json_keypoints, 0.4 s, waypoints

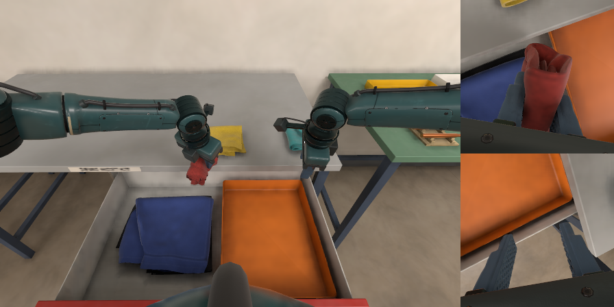R 520 -199 286, 25 -6 -97, 95 -16 25, 48. L 560 72 259, 30 -6 -95, -51 -85 -11, 23. Base. Head 0 43. Camera 112 0 708, 73 0 -68, 0 -100 0
{"right": {"points": [490.1, -192.5, 401.9, 487.0, -193.6, 277.1, 552.3, -204.6, 294.4]}, "left": {"points": [523.8, 79.3, 373.5, 549.3, 54.3, 257.0, 571.2, 90.6, 261.8]}, "base": [0.0, 0.0, 0.000], "head": [-0.001, 0.751]}

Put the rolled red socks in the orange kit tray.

{"right": {"points": [490.1, -192.6, 402.2, 487.0, -193.6, 277.4, 552.3, -204.7, 294.7]}, "left": {"points": [487.6, -12.3, 281.9, 524.0, -49.3, 171.7, 529.1, -8.2, 167.4]}, "base": [0.0, 0.1, 0.000]}
